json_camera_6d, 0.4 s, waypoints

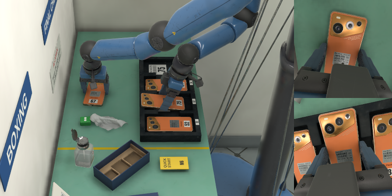R 64 7 1747, -36 72 60, -2 -64 76, 78. L -202 -33 1828, 0 61 80, 100 6 -5, 78. Base. Camera 1965, 2 -77 -64
{"right": {"position": [0.064, 0.007, 1.747], "rotation": [-0.933, -0.264, -0.246, -0.020, -0.644, 0.765], "gripper": 0.078}, "left": {"position": [-0.202, -0.033, 1.828], "rotation": [0.080, -0.794, 0.603, 0.997, 0.062, -0.050], "gripper": 0.078}, "base": [0.000, 0.000, 0.000]}

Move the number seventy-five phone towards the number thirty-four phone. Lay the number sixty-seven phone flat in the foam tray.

{"right": {"position": [0.064, -0.016, 1.734], "rotation": [-0.933, -0.262, -0.245, -0.023, -0.640, 0.768], "gripper": 0.068}, "left": {"position": [-0.201, -0.055, 1.810], "rotation": [0.080, -0.797, 0.599, 0.997, 0.064, -0.048], "gripper": 0.068}, "base": [0.000, 0.000, 0.000]}
